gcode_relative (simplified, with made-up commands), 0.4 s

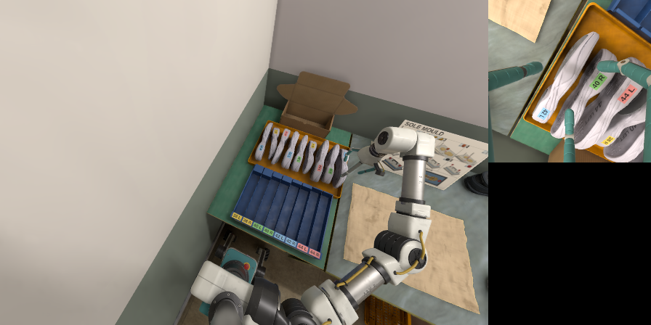R 740 -325 151, 8 -3 -100, -3 100 -4, 87, tips 0 -49 200, 44 25 200, -44 25 200. Base. Camera 225 17 905, 40 19 -90, 41 -91 -1

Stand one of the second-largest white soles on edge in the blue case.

G91 G1 X28.0 Y4.5 Z-17.6 A-0.3 B0.6 C0.1 S59.4
M100 (thumb) 0.0 9.2 -1.0
M100 (index) -9.6 -5.4 -1.0
M100 (middle) 9.5 -5.4 -1.0
